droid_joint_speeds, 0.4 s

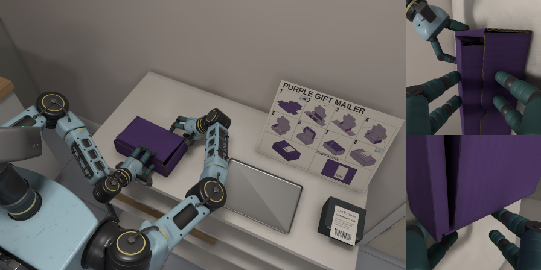R joints 66 20 -62 47 104 -74 -75, 608 -60 46, -2 71 -71, 2 71 71, 43, tips 19 -30 131, 19 30 131, -19 30 131, -19 -29 131. L joints 84 7 -115 120 13 -104 118, 438 -32 86, 91 -4 -40, -40 2 -92, 42, tips 19 35 130, 19 -23 129, -19 -23 129, -19 35 131. Torso joints 635. Base. Camera -44 -445 1029, 56 24 -80, 44 -90 3

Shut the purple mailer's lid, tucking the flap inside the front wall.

[0.03, -0.08, 0.01, -0.17, 0.00, -0.03, -0.08, 0.60, 0.000, 0.000, 0.000, 0.000, 0.000, 0.000, 0.000, 0.000, 0.000, 0.000, 0.000, 0.000, 0.10, 0.18, 0.40, 0.01, 0.54, 0.22, -0.35, 0.60, 0.000, 0.017, 0.002, 0.000, -0.028, 0.004, 0.000, -0.028, 0.003, 0.000, 0.020, 0.002, 0.000, 0.000, 0.000, 0.000]
